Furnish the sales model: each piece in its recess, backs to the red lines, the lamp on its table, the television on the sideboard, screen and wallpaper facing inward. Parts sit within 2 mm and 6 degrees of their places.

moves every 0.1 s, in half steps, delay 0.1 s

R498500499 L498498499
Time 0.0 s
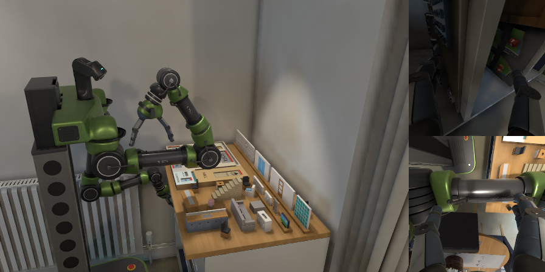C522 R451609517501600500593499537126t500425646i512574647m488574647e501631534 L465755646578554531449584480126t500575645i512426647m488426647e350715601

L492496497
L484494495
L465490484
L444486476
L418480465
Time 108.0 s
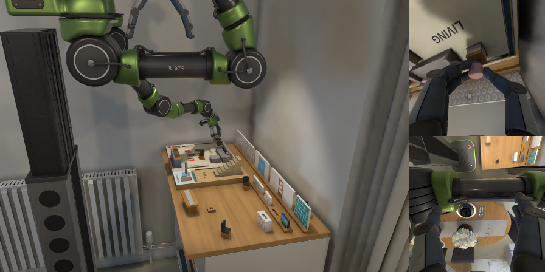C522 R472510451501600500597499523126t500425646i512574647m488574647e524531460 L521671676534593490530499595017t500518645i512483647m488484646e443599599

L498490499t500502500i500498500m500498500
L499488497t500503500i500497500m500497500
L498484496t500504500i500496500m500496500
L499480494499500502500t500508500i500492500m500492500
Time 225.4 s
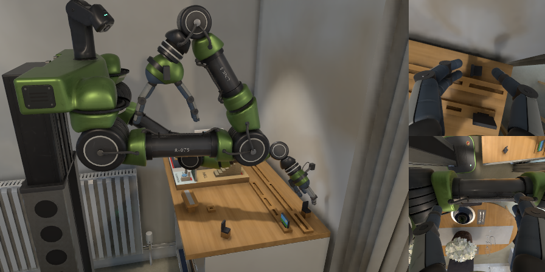C522 R475559437501600500597499523126t500425646i512574647m488574647e528581447 L604671519546587519537500407053t500536646i512466646m488466647e486630533

hold
R497500501 L499502497
L499504494
L499504494498502499500
hold
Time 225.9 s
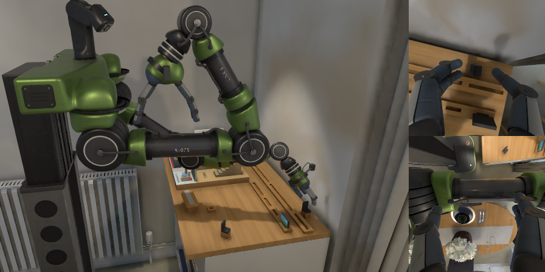C522 R475559437500600500597500523126t500425646i512574647m488574647e528581447 L605672518546587519537500407053t500536646i512466646m488466647e486630533

hold
L497498501500500500500
hold
L497498501
hold
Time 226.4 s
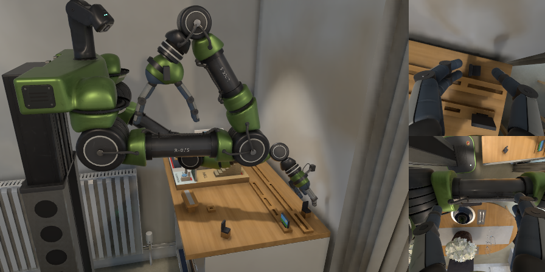C522 R475559437501600500597499523126t500425646i512574647m488574647e528581447 L605672518547587518537500407053t500536646i512466646m488466647e486630533

hold
L497516501t500495500i500505500m500505500
L497534501
L497552501t500495500m500505500
L496558502t500495500i500504500m500505500
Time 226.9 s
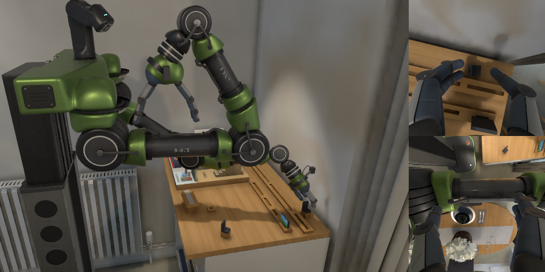C522 R475559437501600500597499523126t500425646i512574647m488574647e528581447 L605677518546587518537500407045t500532646i512470646m488470647e486630533

L496554502t500495500i500505500m500505500
L496544502t500495500m500505500
L497530501t500495500i500504500m500505500
L497518501t500495500i500504500m500505500
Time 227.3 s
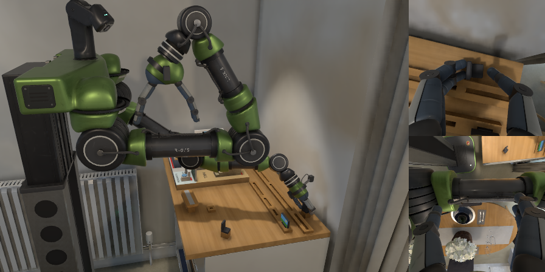C522 R475559437501600500597500523126t500425646i512574647m488574647e528581447 L605685518546587518537500407034t500526646i512475646m488475647e486630533

L497508501t500495500i500504500m500505500
Lt500495500i500504500m500505500
Lt500495500i500504500m500505500
Lt500498499i500501500m500502499
Lt500493497i500505498m500505498
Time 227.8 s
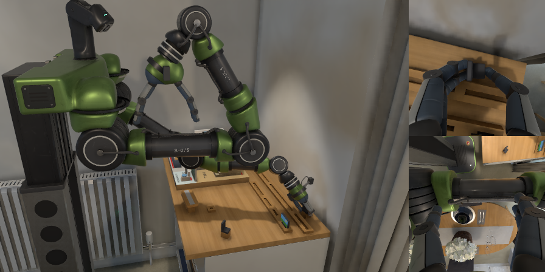C522 R475559437501600500597499523126t500425646i512574647m488574647e528581447 L605687518547587518537500407026t500522646i512478647m488479647e486629533

Lt500488495i500508497m500509496
R497492501e499498502 L497492501t500487495i500509497m500510497e504488501
R497480501e499486502 L497478501i500509497m500510497e504476501
R496464502e499470502 L497462501e504460501
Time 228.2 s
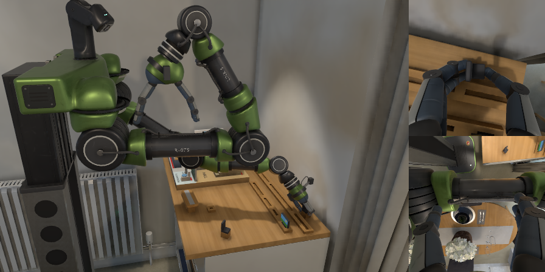C522 R475558437501600500597500523126t500425646i512574647m488574647e528580447 L605685518547587518537500407024t500520645i512479646m488479646e486629533

R496450502e499456502 L494446501m500511497e503450499
R494438501e499444502 L494436501e503444499
R496436502e500442500 L494434501e503442499
R497440501e500446500 L496438502e504440501
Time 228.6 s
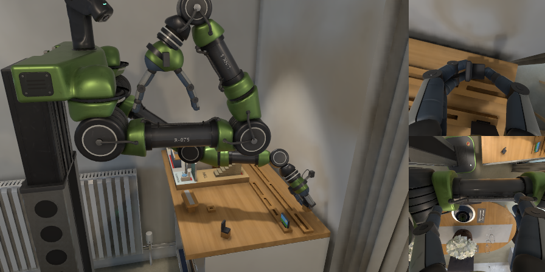C522 R475549437501600500597500523126t500425646i512574647m488574647e528570447 L605676518546587518537500407024t500520645i512479646m488480646e486621533

R497444501e500452500 L497444501e504440501
R497446501e500452500 L497446501e504440501
R496448502e499454502 L497446501e504440501
R496448502e499454502 L497444501e504440501
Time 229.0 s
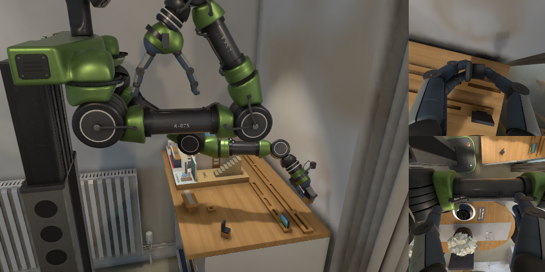C522 R475539437500600500597500523126t500425646i512574647m488574647e528561447 L605667518546587518537500407024t500520645i512479646m488480646e486612533

R496448502e499456502 L496446502e504440501
R496448502e500454500 L496446502e504440501
R497446501e500452500 L496444502e504440501
R497446501e500454500 L497446501e504440501
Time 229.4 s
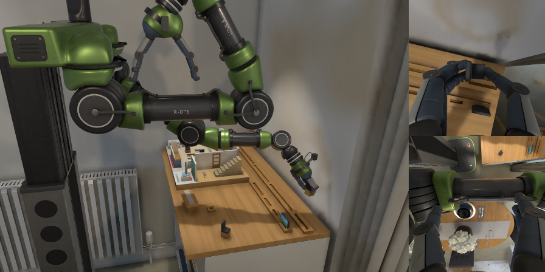C522 R475531437501600500597499523126t500425646i512574647m488574647e528552447 L605658518547587518537500407024t500520645i512479646m488480646e486603533

R497448501e500454500 L497446501e504442501
R494454501e499462502 L496454499e506442499
R494468501e499474502 L494466501e506446499
R494482501 L494482501
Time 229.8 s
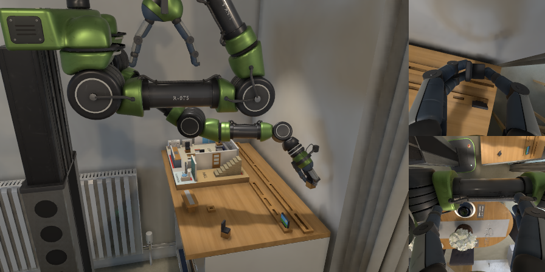C522 R475522437501600500597499523126t500425646i512574647m488574647e528544447 L605650518547587518537500407024t500520645i512479646m488480646e486594533

hold
hold
hold
L497494501
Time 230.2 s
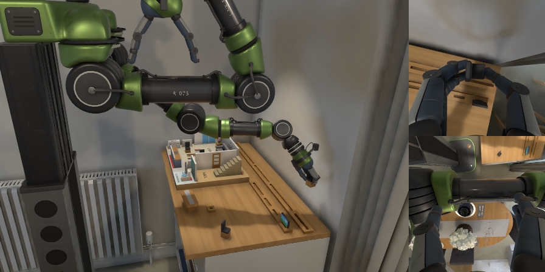C522 R475522437500600500597500523126t500425646i512574647m488574647e528544446 L605650518547587518537500407024t500520645i512479646m488480646e486592533

R496498502
L493496503t500489497i500510497
L489498510
L480498523
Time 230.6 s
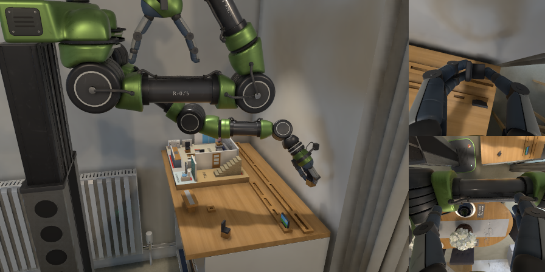C522 R475522437501600500597499523126t500425646i512574647m488574647e528544447 L604649519546587518537500407024t500521645i512479646m488480646e486593533

L464496544
L447496563500502500500
L427498586
L416498603500504500500
